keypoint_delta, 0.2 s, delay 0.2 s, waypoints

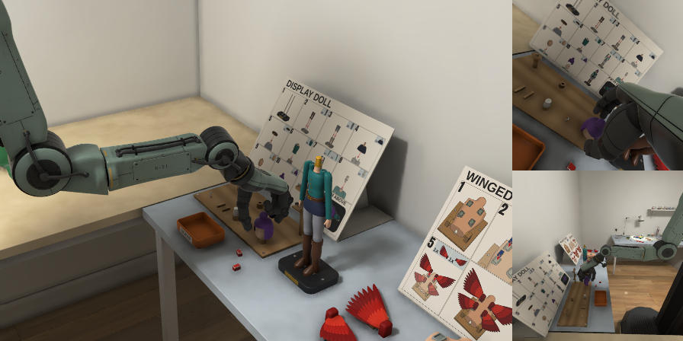R 29 776 1202, 2 100 2, 83 -3 56, 57, tips 19 18 148, 31 94 150, 8 95 150, -13 48 80. Camera 1590, 1 47 88, 100 -2 0

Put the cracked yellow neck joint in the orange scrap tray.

R500420500504500503496500497t500500500i500500500m500500499r500500499
